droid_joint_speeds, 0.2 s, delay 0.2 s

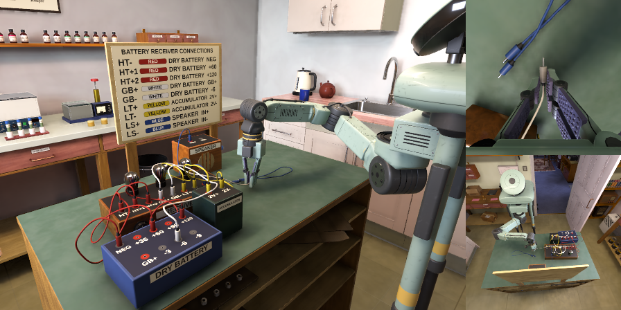R joints 38 101 -76 113 106 -96 -34, 634 155 33, 0 2 -100, -93 -37 -1, 10. Torso joints 603. Base. Camera -23 864 482, 68 -65 -35, -69 -73 1

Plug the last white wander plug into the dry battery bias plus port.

[-0.07, 0.15, 0.44, -0.41, 0.33, -0.07, -0.01, 1.00, 0.002, 0.000, 0.000, 0.00]
